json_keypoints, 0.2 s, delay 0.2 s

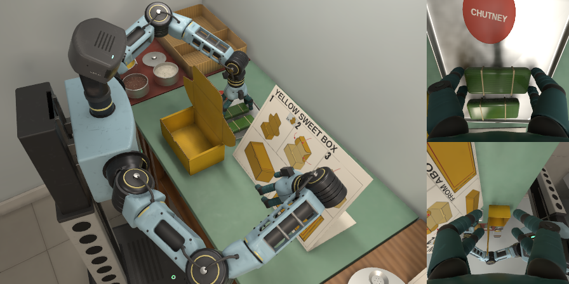R 422 -312 213, -18 62 -76, -96 -28 0, 50, tips 19 -33 131, 19 33 131, -19 33 131, -19 -33 131. L 521 173 23, 0 0 -100, 99 11 0, 110, tips 19 62 131, 19 -63 131, -19 -63 131, -19 63 131. Base. Camera 79 -800 1065, 22 61 -76, 94 -34 0
{"right": {"points": [443.6, -386.2, 304.3, 455.5, -302.1, 212.6, 388.5, -321.4, 212.7], "thumb": [18.6, -33.0, 130.7], "index": [18.6, 32.8, 130.7], "middle": [-18.6, 32.8, 130.7], "ring": [-18.6, -32.9, 130.7]}, "left": {"points": [520.5, 173.1, 142.9, 585.2, 179.9, 23.1, 456.4, 165.8, 22.8], "thumb": [18.6, 62.5, 130.8], "index": [18.6, -63.3, 130.6], "middle": [-18.6, -63.2, 130.6], "ring": [-18.6, 62.8, 130.8]}, "base": [0.0, 0.0, 0.000]}

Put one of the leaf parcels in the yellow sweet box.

{"right": {"points": [443.4, -386.3, 304.4, 455.5, -302.2, 212.7, 388.1, -321.6, 212.8], "thumb": [18.6, -33.1, 130.5], "index": [18.6, 33.2, 130.7], "middle": [-18.6, 33.2, 130.7], "ring": [-18.6, -33.2, 130.7]}, "left": {"points": [520.8, 173.5, 151.3, 576.4, 179.3, 31.4, 465.8, 167.2, 31.2], "thumb": [18.6, 47.1, 134.4], "index": [18.6, -38.8, 135.1], "middle": [-18.6, -38.8, 135.1], "ring": [-18.6, 38.7, 135.3]}, "base": [0.1, -0.1, 0.000]}
